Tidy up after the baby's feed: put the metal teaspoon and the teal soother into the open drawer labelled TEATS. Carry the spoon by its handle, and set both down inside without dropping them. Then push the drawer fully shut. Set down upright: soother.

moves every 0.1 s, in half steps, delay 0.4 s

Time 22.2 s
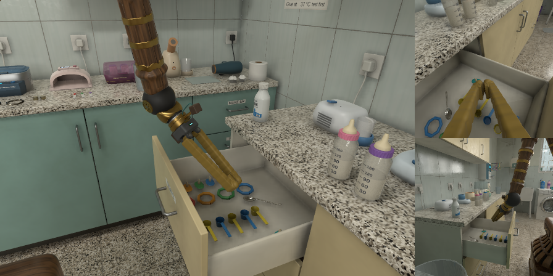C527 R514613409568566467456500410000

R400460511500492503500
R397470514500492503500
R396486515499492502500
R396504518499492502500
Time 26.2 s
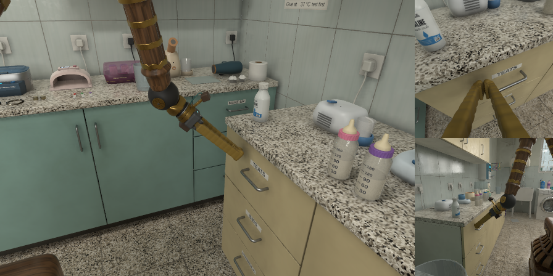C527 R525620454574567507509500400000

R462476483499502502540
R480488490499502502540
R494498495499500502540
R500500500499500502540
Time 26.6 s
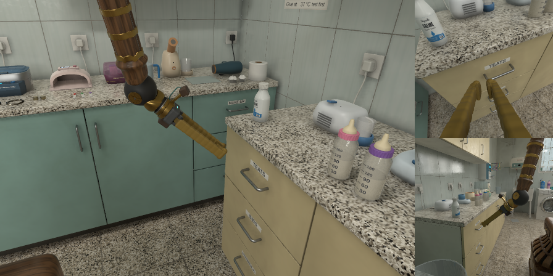C527 R509612448574566508510500400028

R500498500500502500540
R500498500500502500540
R500500500500500500540
R500500500500500500540
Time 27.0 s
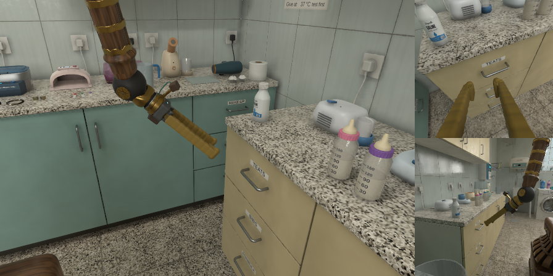C527 R506610446574567507510500400064

R500500500500500500540
R500500500500500500540
hold
hold
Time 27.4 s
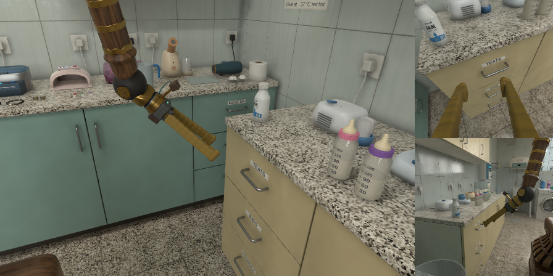C527 R506610446574567506509500400100

hold
hold
hold
hold
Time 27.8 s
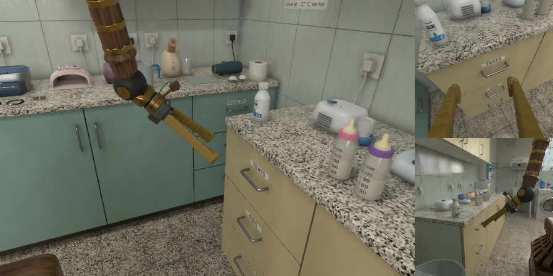C527 R506610446574567506509500400136

hold
hold
hold
hold
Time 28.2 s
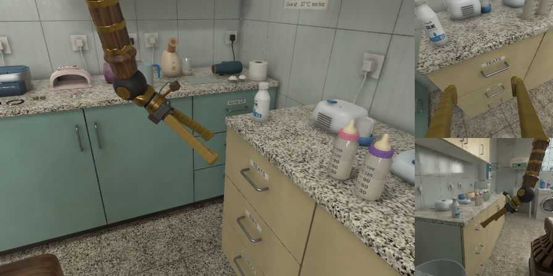C527 R506610446574567506509500400140

hold
hold
hold
hold
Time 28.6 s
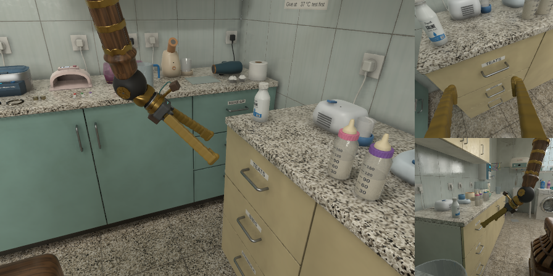C527 R506610446574567506509500400140

hold
hold
hold
hold
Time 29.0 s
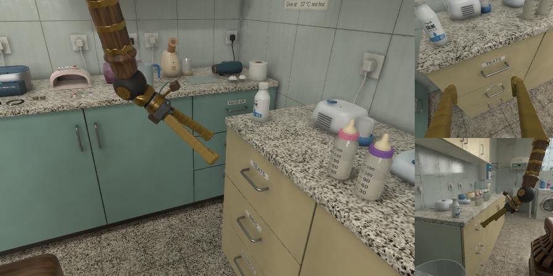C527 R506610446574567506509500400140

done
